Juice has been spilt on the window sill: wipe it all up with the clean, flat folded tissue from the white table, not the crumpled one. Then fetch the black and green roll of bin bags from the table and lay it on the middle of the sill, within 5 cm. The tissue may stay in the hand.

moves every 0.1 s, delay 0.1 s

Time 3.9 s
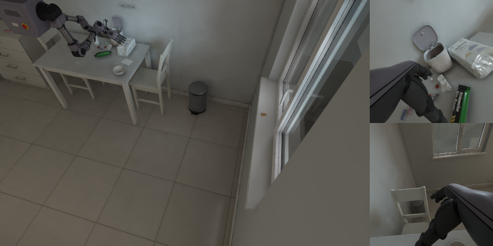C551 R338795759533577554582504443096t515488623i526605624m505606625r484606622l460602603e268777675 L258831818500600500473500404096t515512623i526395624m505394625r484394622l460398603e196733758

hold
L500500501
L498500503500498499500
L496499508501496498500
L493497514502494497500
L489497519502492496500
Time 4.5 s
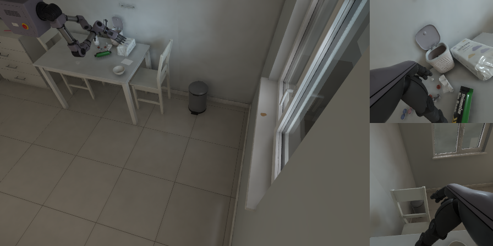C551 R338795759533577554582505444096t515488623i526605624m505606625r484606622l460602603e268777675 L257831821502600501477501403096t515512623i526395624m505394625r484394622l460398603e195734758

L485495525503489495500
L481494528504487494500e487520494
L476492531505485493500e485523493
L470491533506483492500e483523493
L465488534506483491500
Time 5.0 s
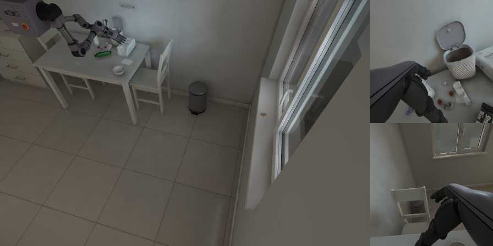C551 R338795759533577554582505444096t515488623i526605624m505606625r484606622l460602603e268777675 L247827835512599509500509400096t515512623i526395624m505394625r484394622l460398603e189742756

L459485534507482491500
L455481531509481491500
L452478527510481490500
L449475524510482490500
L447471519511483490500
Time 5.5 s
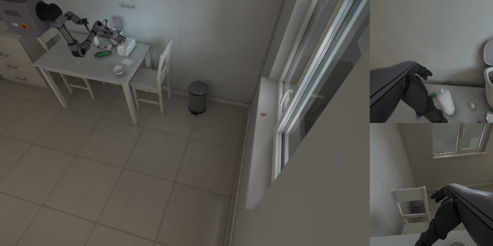C551 R338795759533577554582505444096t515488623i526605624m505606625r484606622l460602603e268777675 L224817853523593529536520409096t515512623i526395624m505394625r484394622l460398603e178755751

L447467514512483490500
L450467507511485490500
L453464503512487490500
L455462499512488491500
L459462494512489492500
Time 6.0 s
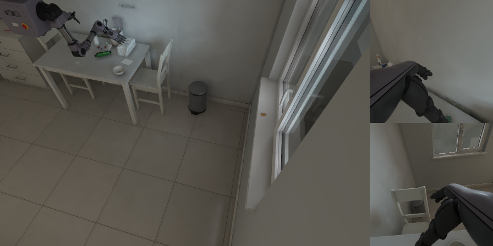C551 R338795759533577554582505444096t515488623i526605624m505606625r484606622l460602603e268777675 L199800859528581552562527426096t515512623i526395624m505394625r484394622l460398603e163766741

L465463490511491492500
L470465488511493492500
L475468487510494493500
L480471487508496494500
L485475487507497495500
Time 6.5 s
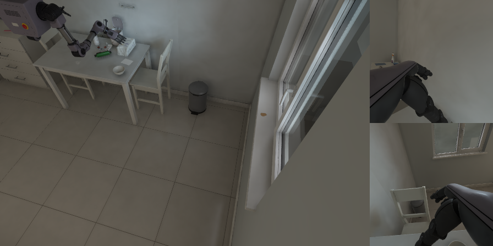C551 R338795759533577554582505444096t515488623i526605624m505606625r484606622l460602603e268777675 L180778854529562573577529444096t515512623i526395624m505394625r484394622l460398603e151772732

L488480489506498496500
L492485491505498497500
L495489495
L498496497501500499500
L499499499
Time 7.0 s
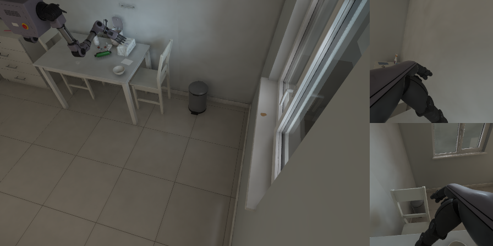C551 R338795759533577554582505444096t515488623i526605624m505606625r484606622l460602603e268777675 L175769849530554578581529449096t515512623i526395624m505394625r484394622l460398603e146774727

hold
hold
R500504504497493499500t500501500i500499500m500499500r500499500l500499501
R501508507494486498500t500504501i500496501m500495500r500495500l501497502
R502509508492484497500t500508501i499493501m500492500r501492500l501494503
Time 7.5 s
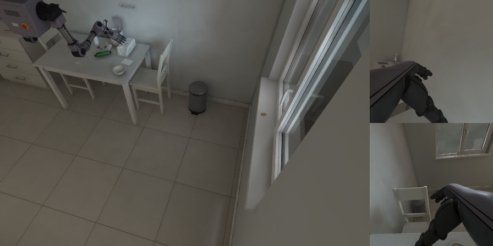C551 R337796760530579554586502449096t515489623i526604625m505606625r484605622l460601604e268777675 L175769849531554578581529449096t515512623i526395624m505394625r484394622l460398603e145774727

R501509508493484497500t500510501i499491501m500490500r501490500l502493504
R500509509493483497500t500511500i499489500m500489500r501490500l502492503
R501509508493483497500t500511500i499489500m500489500r501490500l502492503 L500500500
R501509508493484498500t500511500i499490500m500489500r501489500l502492502
R501510509492483498500t500506500i499491500m500490500r501490500l502492501
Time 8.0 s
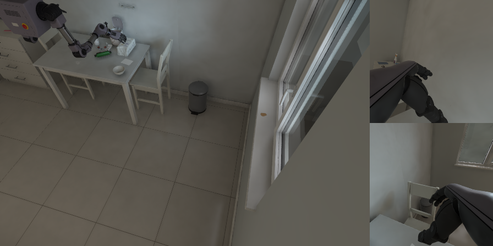C551 R338801764518585550597492479070t515504624i524589626m505590625r485590622l463589609e271777672 L175769849531554578581529448096t515512623i526395624m505394625r484394622l460398603e145774727

R501509509492483497500t500506500i500496500m500495500r500495500
R501509509493483497500t500504500i500496500m500496500r500497500l501497500
R500509508493484498500t500509500i500496500r500498500
R501509509493484498500t499500500i500499500m500499500r500499500
R501509510493484497500t500503500i500498500m500499500r500499500
